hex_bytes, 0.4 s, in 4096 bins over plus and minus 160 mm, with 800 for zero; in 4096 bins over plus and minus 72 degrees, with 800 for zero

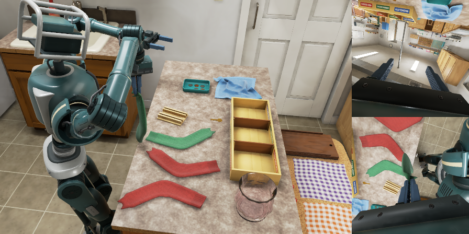R -133 608 922, -1 100 0, -95 -1 -32, 4. L -40 651 1398, 91 1 -41, 41 -1 91, 85. Base. Camera 900, 1 62 78, 100 -1 0

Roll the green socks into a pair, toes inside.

7FD80483E800800800F368008008008008008003A3800800800
